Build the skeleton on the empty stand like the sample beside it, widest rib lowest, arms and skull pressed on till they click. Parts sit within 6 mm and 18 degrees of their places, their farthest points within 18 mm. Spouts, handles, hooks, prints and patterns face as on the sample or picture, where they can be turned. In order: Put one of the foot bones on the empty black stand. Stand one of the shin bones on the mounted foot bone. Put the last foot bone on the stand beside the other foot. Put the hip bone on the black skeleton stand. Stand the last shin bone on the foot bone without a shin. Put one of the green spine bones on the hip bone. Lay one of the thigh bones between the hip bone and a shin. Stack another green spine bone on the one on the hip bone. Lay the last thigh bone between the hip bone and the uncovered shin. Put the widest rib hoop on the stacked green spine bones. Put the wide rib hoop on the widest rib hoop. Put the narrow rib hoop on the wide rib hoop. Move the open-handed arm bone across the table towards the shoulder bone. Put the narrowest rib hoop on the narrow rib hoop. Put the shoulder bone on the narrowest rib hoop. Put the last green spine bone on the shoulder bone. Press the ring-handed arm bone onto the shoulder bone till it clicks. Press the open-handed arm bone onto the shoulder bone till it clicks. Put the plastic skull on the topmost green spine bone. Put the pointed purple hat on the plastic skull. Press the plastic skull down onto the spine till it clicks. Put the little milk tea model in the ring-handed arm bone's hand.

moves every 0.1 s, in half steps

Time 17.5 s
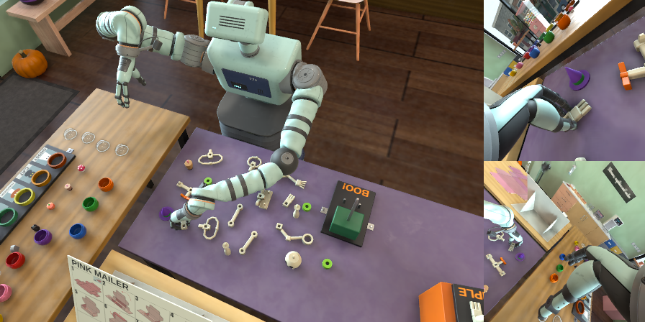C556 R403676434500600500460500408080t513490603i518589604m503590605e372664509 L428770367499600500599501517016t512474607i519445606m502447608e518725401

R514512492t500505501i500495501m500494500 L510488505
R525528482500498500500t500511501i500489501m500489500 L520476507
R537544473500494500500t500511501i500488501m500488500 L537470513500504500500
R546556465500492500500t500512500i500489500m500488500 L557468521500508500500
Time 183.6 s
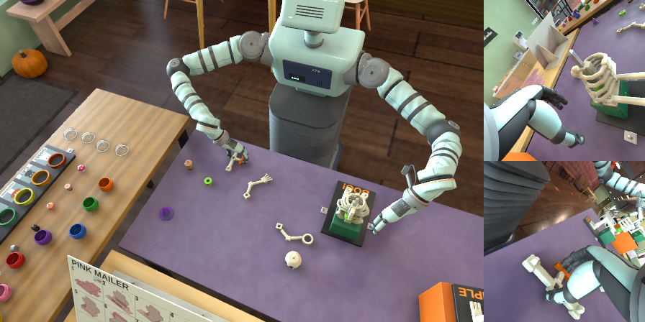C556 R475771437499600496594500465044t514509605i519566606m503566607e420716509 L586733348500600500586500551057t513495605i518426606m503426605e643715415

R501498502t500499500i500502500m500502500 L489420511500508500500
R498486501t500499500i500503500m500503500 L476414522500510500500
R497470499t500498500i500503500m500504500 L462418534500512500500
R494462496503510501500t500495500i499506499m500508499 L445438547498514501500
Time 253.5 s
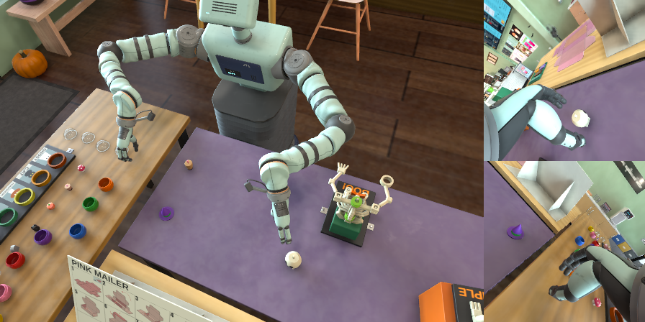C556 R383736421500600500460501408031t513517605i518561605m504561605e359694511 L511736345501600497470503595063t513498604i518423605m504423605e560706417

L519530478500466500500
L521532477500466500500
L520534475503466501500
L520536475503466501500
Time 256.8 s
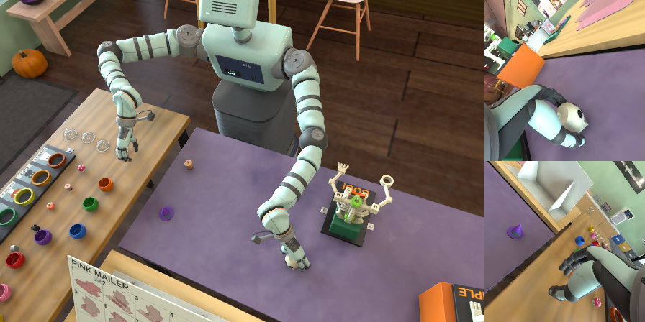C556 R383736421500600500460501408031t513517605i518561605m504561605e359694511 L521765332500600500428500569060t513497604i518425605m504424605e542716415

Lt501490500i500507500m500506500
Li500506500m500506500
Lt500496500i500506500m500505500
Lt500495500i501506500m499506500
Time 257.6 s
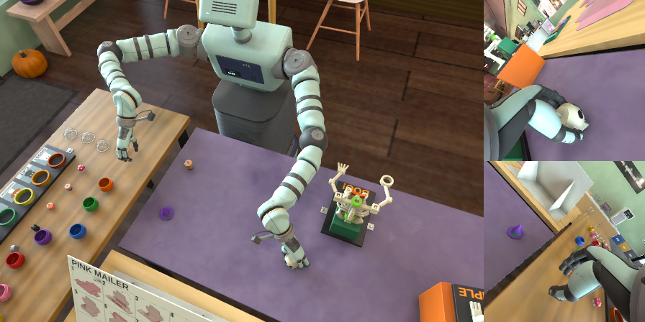C556 R383736421500600500460501408031t513517605i518561605m504561605e359694511 L521765332500600500428500569045t514492605i518434606m503434606e542716415

Li499506499
hold
L500494506
L497482510
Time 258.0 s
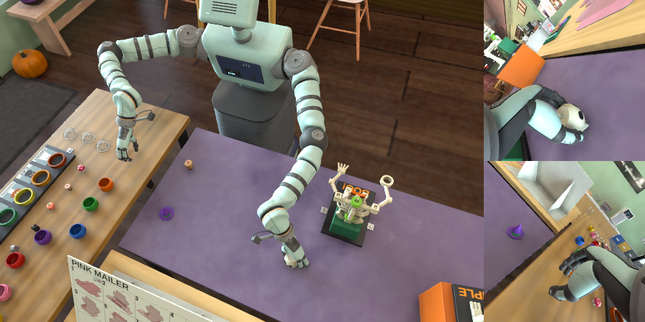C556 R383736421500600500460501408031t513517605i518561605m504561605e359694511 L521764332500600500428500569045t514493605i518435605m504435605e542716415

L493470515500502500500
L486460525500512500500
L479454534500522500500
L474454540501530502500e540484504
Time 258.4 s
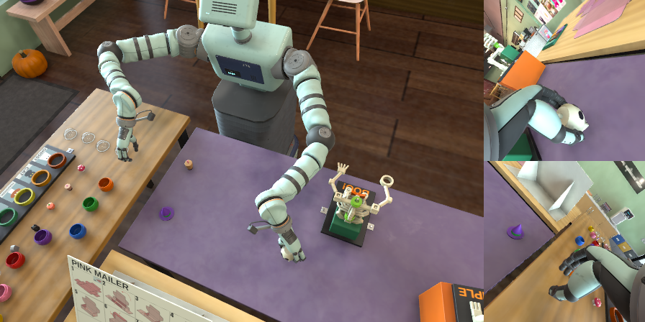C556 R383736421500600500460501408031t513517605i518561605m504561605e359694511 L517757337500600499434501575045t514493605i518435605m504435605e548715415

L471456543503534501500e538482505
L471460541502536499500
L472464539500536500500
L474466538501536502500
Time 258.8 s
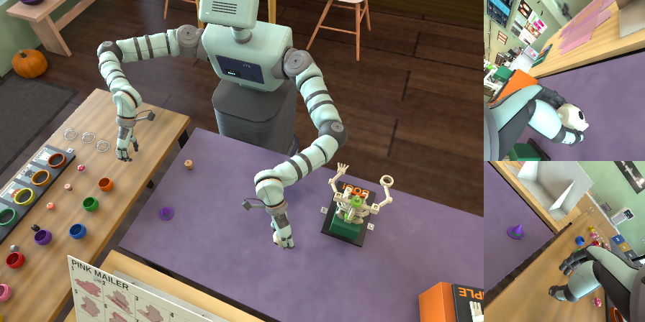C556 R383736421500600500460501408031t513517605i518561605m504561605e359694511 L511749345500600499456501590045t514493605i518435605m504435605e558711417

L476468537503536501500
L477470535500536500500
L478472532500536500500
L478472532501536502500
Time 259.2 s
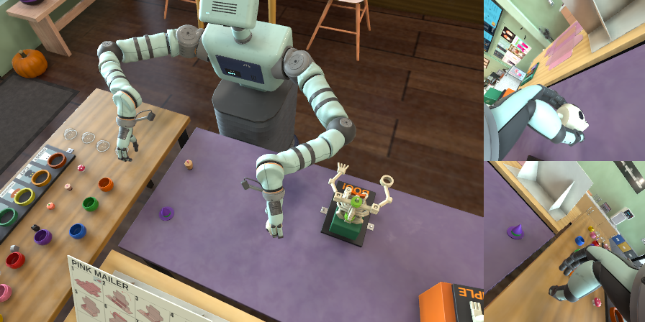C556 R383736421500600500460501408031t513517605i518561605m504561605e359694511 L506743353500600499483501599045t514493605i518435605m504435605e563709418

L478472532501536502500
L478474532500536500500
L479474529500536500500
L479476529503536501500
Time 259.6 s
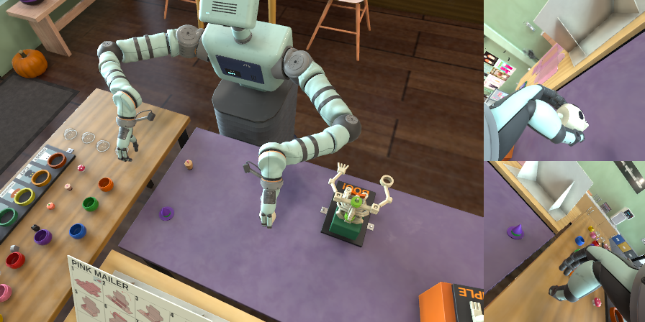C556 R383736421500600500460501408031t513517605i518561605m504561605e359694511 L501738359500600499511501599045t514493605i518435605m504435605e567708420

L481476529502536499500
L481476529500536500500
L479476529501536502500
L479476529501536502500
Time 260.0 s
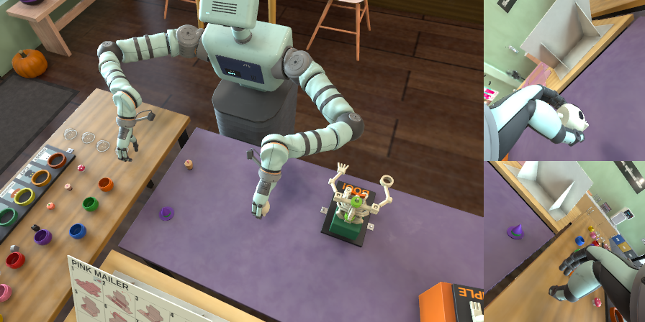C556 R383736421500600500460501408031t513517605i518561605m504561605e359694511 L496733365500600500538500593045t514493605i518435605m504435605e569707421

L481476529500536500500
L481476529500536500500
L481476529501536502500
L481476529501536502500
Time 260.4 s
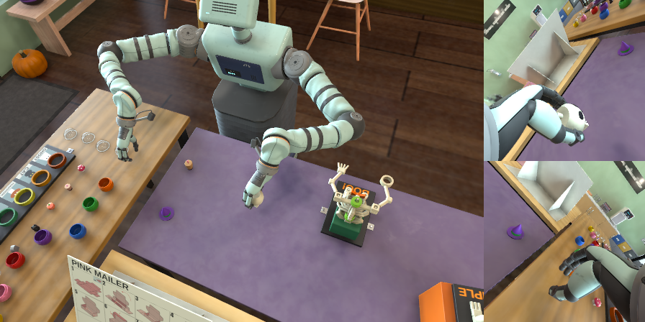C556 R383736421500600500460501408031t513517605i518561605m504561605e359694511 L491728371499600500562500578045t514493605i518435605m504435605e570707421

L481476529500536500500
L479476529500536500500
L479476529500536500500
L479476529500536500500
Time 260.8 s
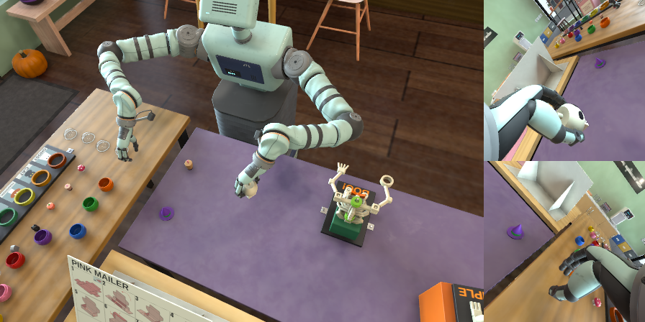C556 R383736421500600500460501408031t513517605i518561605m504561605e359694511 L487724377500600500581500558045t514493605i518435605m504435605e568707420

L479476529500536500500
L479474529501536502500
L480474531501536502500
L480474531500536500500
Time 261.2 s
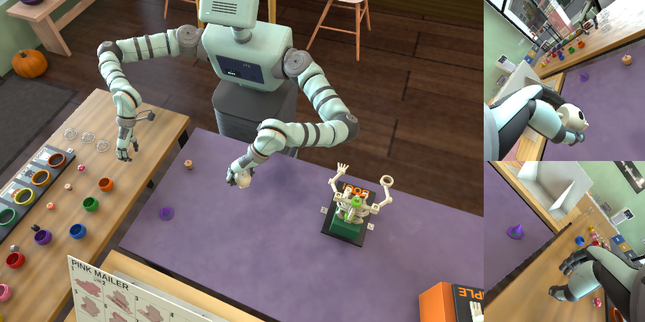C556 R383736421500600500460501408031t513517605i518561605m504561605e359694511 L482719383499600500594501533045t514493605i518435605m504435605e564706419

L478474532500536500500
L476474533500534500500
L477472535500534500500
L475472535500536500500
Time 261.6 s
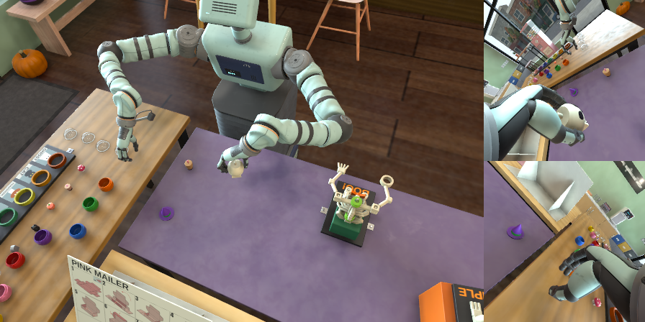C556 R383736421500600500460501408031t513517605i518561605m504561605e359694511 L477714389499600500599501510045t514493605i518435605m504435605e559704417

L474470538500536500500
L472468539500536500500
L471468541500536500500
L473468540500532500500
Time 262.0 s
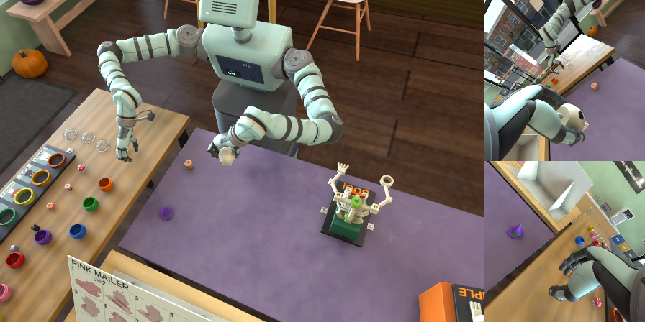C556 R383736421500600500460501408031t513517605i518561605m504561605e359694511 L470707399499600500598501479045t514493605i518435605m504435605e550701415

L474468540500528500500
L477472535500522500500
L482478526500516500500
L491486516501510502500
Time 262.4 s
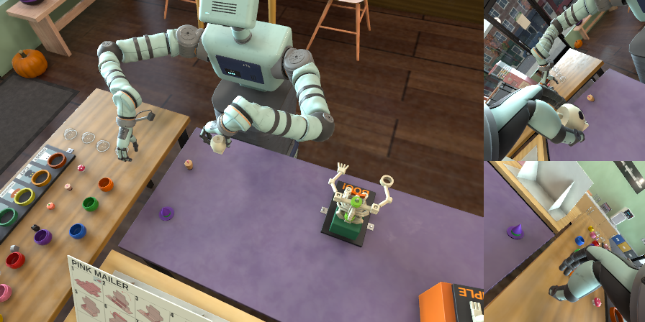C556 R383736421500600500460501408031t513517605i518561605m504561605e359694511 L465702405500600500592500462045t514493605i518435605m504435605e543697414

L497492510
hold
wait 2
L501498502
hold
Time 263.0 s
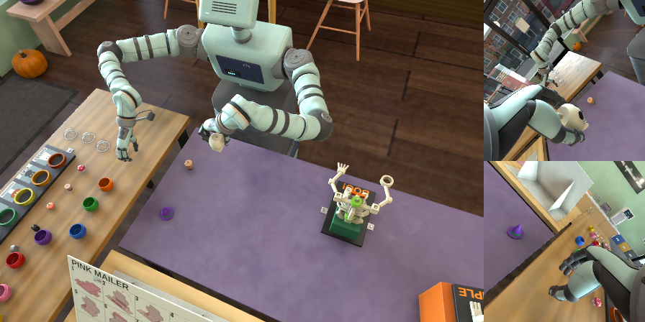C556 R383736421500600500460501408031t513517605i518561605m504561605e359694511 L464701406499600500592501460045t514493605i518435605m504435605e543697414

B500505500
B500513500
L508496499500500500500 B500521500
L512498498 B500530500
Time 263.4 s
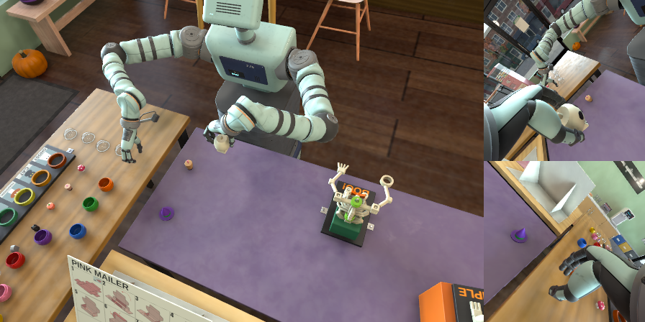C556 R389736419501600500460501408031t513517605i518561605m504561605e364694508 L470701404499600500592501460045t514493605i518435605m504435605e547697412

B500538500
B500546500
B500552501
B500557501
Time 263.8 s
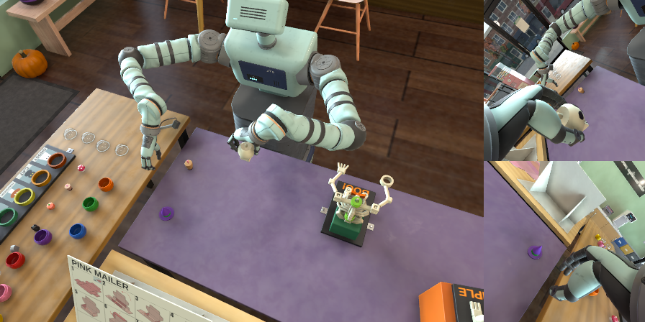C556 R409736410501600500460501408031t513517605i518561605m504561605e382694500 L490701395499600500592501460045t514493605i518435605m504435605e566697404

B500561500
B500565500
B500567500
B500568501
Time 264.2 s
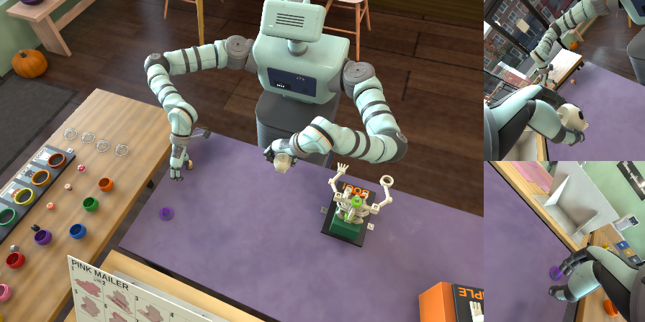C556 R435736398500600500460501408031t513517605i518561605m504561605e408694489 L517701384499600500592501460045t514493605i518435605m504435605e591697393

B500568501
B500567500
B501564500
B501560501
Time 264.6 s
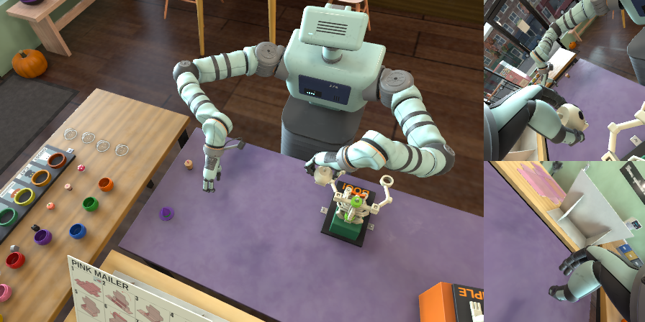C556 R463736386500600500460500408031t513517605i518561605m504561605e435694477 L544701371499600500592501460045t514493605i518435605m504435605e619697381

B500555501
B500549500
B500543500
B500535500
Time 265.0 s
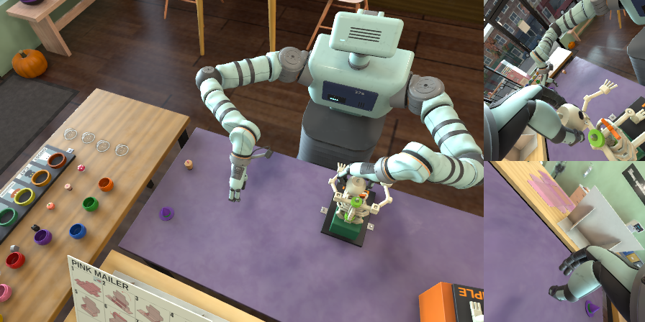C556 R480736378500600501460501408031t513517605i518561605m504561605e456694468 L562701364499600501592501461045t514493605i518435605m504435605e639697372

B500527500
B500519500
B500510500
hold
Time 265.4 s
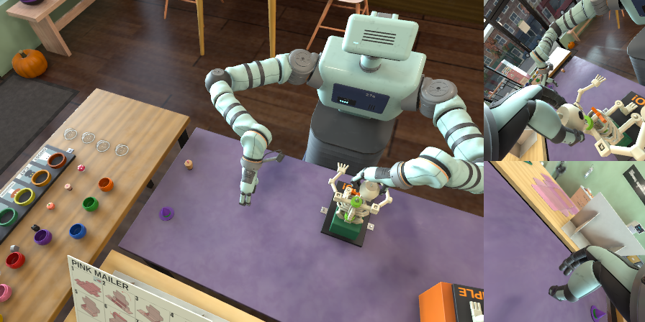C556 R489736375500600501460501408031t513517605i518561605m504561605e464694464 L570702360499600501592501461045t514493605i518435605m504435605e647697368

hold
hold
hold
hold
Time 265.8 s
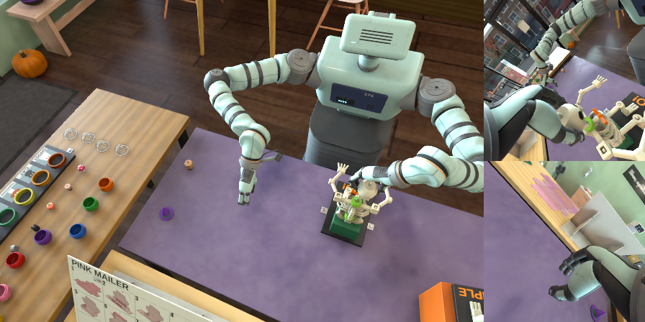C556 R488736375500600500460501408031t513517605i518561605m504561605e464694464 L569701360499600500592501461045t514493605i518435605m504435605e647697368

R485500501t500497500i500503500m500503500
R463506505500502500500t500492500i500509500m500509500
R443512507500506500500t500489500i500511500m500511500
R427516506500508500500
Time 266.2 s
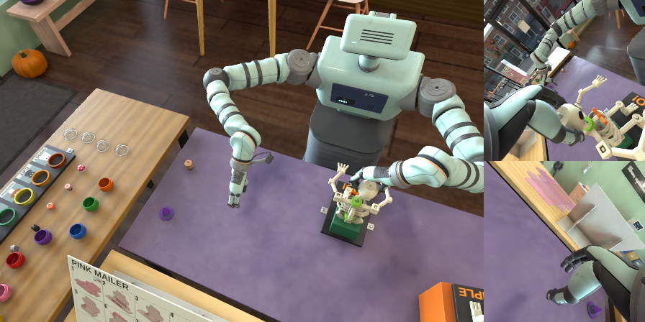C556 R478738376501600501458501409049t513509605i518570605m504570605e463695467 L569701360499600500592501461045t514493605i518435605m504435605e648697368

R417516506498508501500
R411518508498510501500
R409520509501512502500
R408520507501514502500
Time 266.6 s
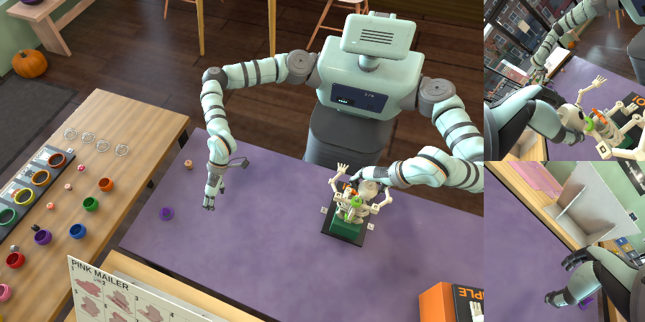C556 R458743377500600501451501413054t513506605i518573605m504572605e461698471 L569701360499600500592501461045t514493605i518435605m504435605e648697368

R407520507498514501500
R407520507498514501500
R408520507499514503500
R408520507501512502500
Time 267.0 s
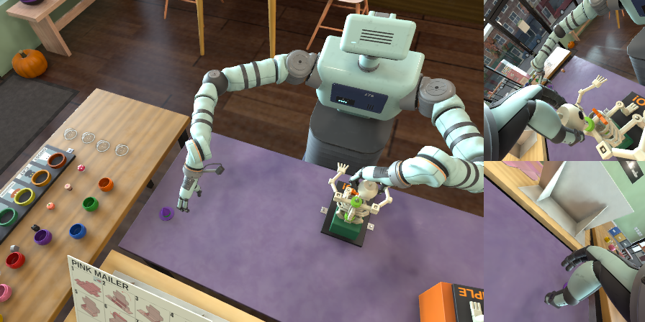C556 R437749378501600500442501419054t513506605i518573605m504572605e461701472 L569701360499600500592501461045t514493605i518435605m504435605e648697368

R410520506501512502500
R413522507499512503500
R419522507499510503500
R431518505499506503500
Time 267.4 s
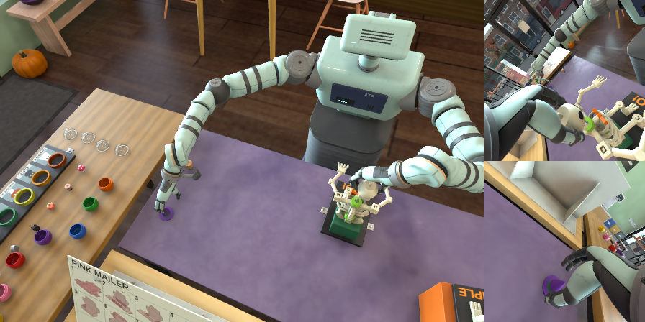C556 R417754379501600500436501423054t513506605i518573605m504572605e463706466 L569701360499600500592501461045t514493605i518435605m504435605e648697368

R449516502499504503500
R467514502
R484506502
R497502503
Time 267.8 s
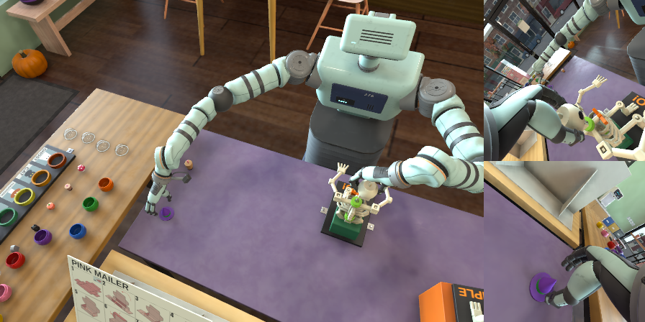C556 R410758379500600500435500424054t513506605i518573605m504572605e465709460 L569701360499600500592501461045t514493605i518435605m504435605e648697368

R503498503500502500500
hold
hold
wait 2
R505494502
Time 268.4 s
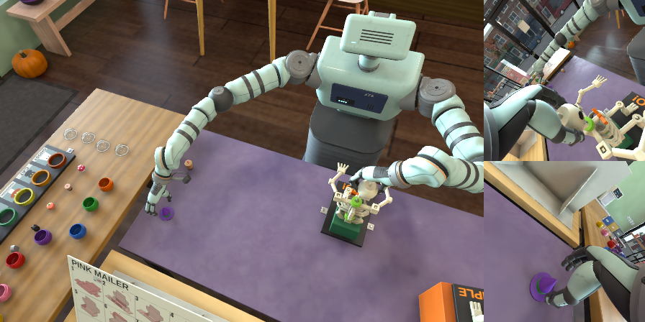C556 R410758379500600500434500425054t513506605i518573605m504572605e465709460 L569701360499600500592501461045t514493605i518435605m504435605e648697368

R507494502
hold
hold
hold
R503514503t500506500i500494500m500495500 L497508503
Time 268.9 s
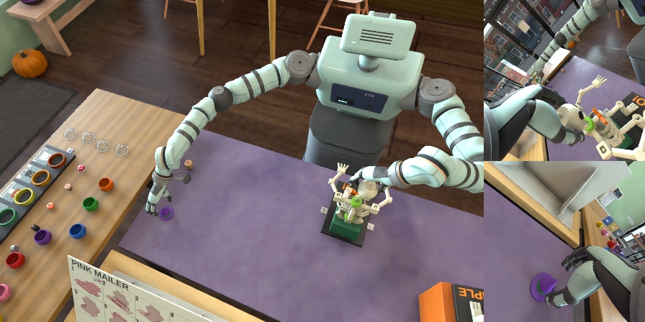C556 R411758379500600500434500425054t513506605i518573605m504572605e465709460 L569701360499600500592501461045t514493605i518435605m504435605e648697368

R503534503t500511500m500490500 L491518504499498498500
R503538501t500506500i500494500m500495500 L487520505
R504534500498498501500t500504500i500495500m500495500 L489520504499498498500
R505526502t500503500i500495500m500497500 L495514504499498498500
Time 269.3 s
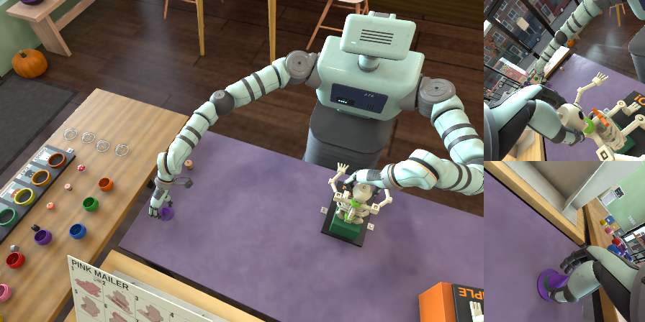C556 R410766379500600500435500424039t513514605i518565605m504565605e466714459 L566706361501600500592499462045t514493605i518435605m504435605e646700368

R505516502t500504499i500498500m500499500 L501506502
R505506502t500501500i500499500m500499500 L503502503
R505502502t500504499i500497500m500498500 L503504503
Rt501510498i500492499m500496499 L503506501
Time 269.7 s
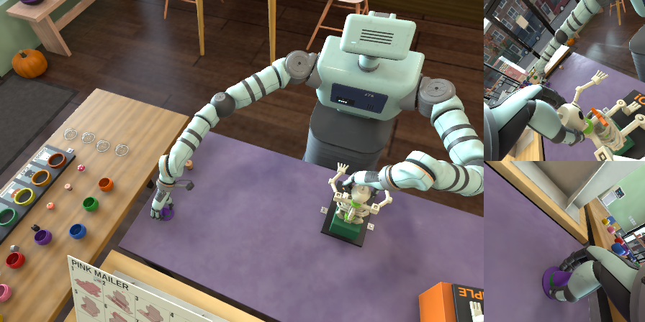C556 R411769379500600500435500424033t513517604i518562605m504562605e467715458 L566708361501600500593499462045t514493605i518435605m504435605e646701368

R503496503t500503500i500499500m500499500 L503506501
Rt500497501i500502501 L503506501
Rt500495501m500501501 L503506501
Ri500501500 L503504501
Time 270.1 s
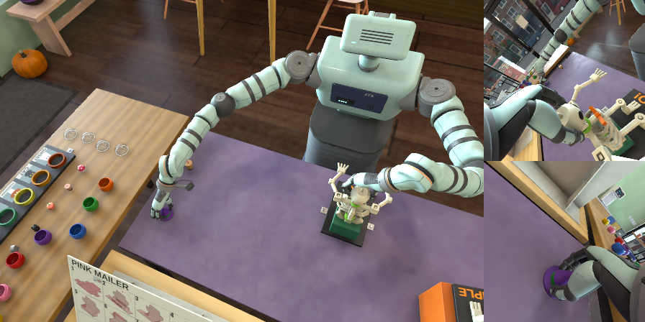C556 R410770379500600500435500424030t513518604i518562606m504561605e467715458 L566710361501600500593499462045t514493605i518435605m504435605e646702368

Rt500499500
hold
hold
hold
hold
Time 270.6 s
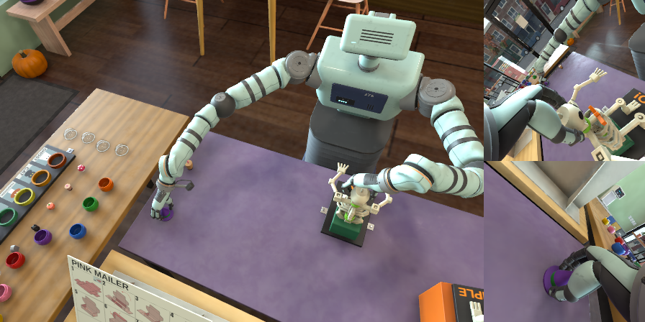C556 R410770379500600500435500424033t513516605i518562605m504562606e467715458 L566711361501600500593499462045t514493605i518435605m504435605e647703368

L504496499
hold
hold
hold
Rt501509500i500495500m500494500
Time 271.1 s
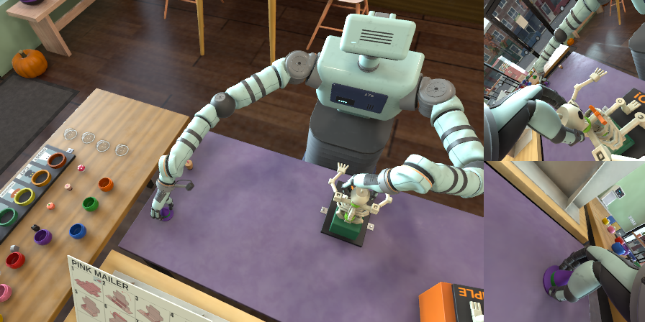C556 R410770379500600500435500424033t513516605i518562605m504562606e467715458 L566711361501600500593499462045t514493605i518435605m504435605e646702368

hold
Ri500495500m500494500
Rt500510499i500495500m499493499
Rt501515498i501495501m499493499
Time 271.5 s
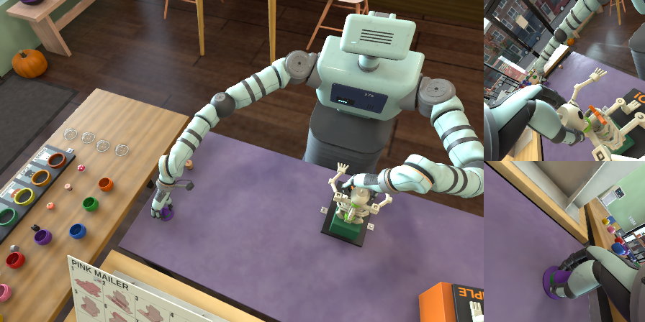C556 R410769379500600499435500424025t514521606i518558606m503558607e467715458 L566711361501600500593499462045t514493605i518435605m504435605e646702368

Rt500516497
Ri500493499
Rt499513497
Rt498512498
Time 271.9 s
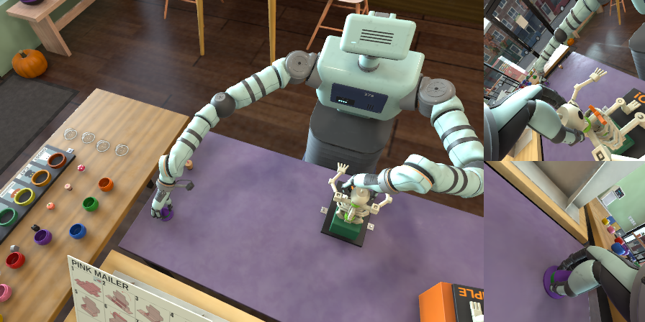C556 R410769379500600499435499424023t514522606i519558607m502559607e467715458 L566711361501600500593499462045t514493605i518435605m504435605e646702368

hold
hold
hold
Lt500494500i500499500m500499500
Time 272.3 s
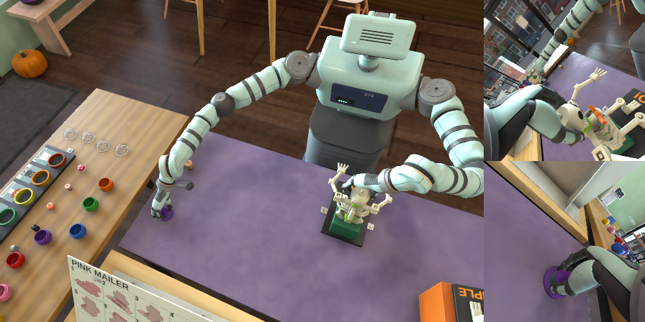C556 R410769379500600500435500424023t513522606i519557607m502559607e467715458 L566711361501600500593499462045t514493605i518435605m504435605e646702368

Lt500498500i500499500m500499500
Lt500501500
Lt500502500
Lt500503500i500499500m500499500
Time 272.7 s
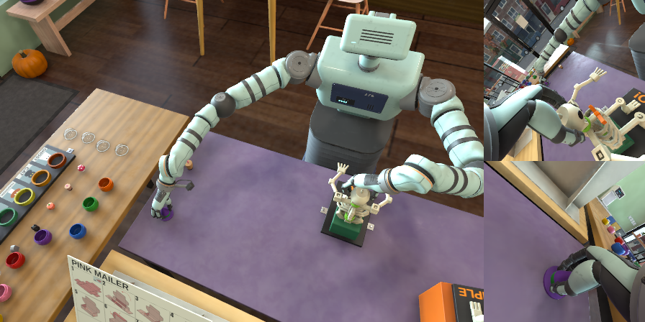C556 R411769379500600500435500424023t513522606i519557607m502559607e467715458 L566711361501600500593499462049t514495605i518433605m503433605e647702368

Lt500503500i500498500m500498500
Lt500504500i500497500m500497500
Lt500502500
L503498501t500499500i500498500
Lt499498500i500495500m500495500
